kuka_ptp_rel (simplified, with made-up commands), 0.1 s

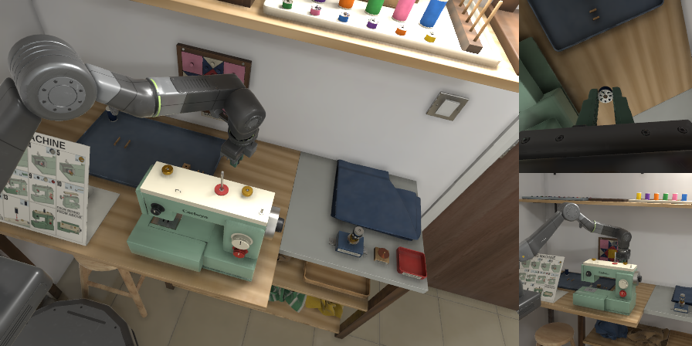R joints 41 59 45 12 71 65, 579 -474 199, 20 8 -98, 93 -32 16, 19. Torso joints 525. Base. Camera -25 -602 892, 64 6 -77, 23 -96 12

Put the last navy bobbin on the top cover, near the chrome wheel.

PTP_REL {A1 1.99, A2 -0.65, A3 -2.09, A4 1.01, A5 2.34, A6 0.60}
GRIP(14.4)
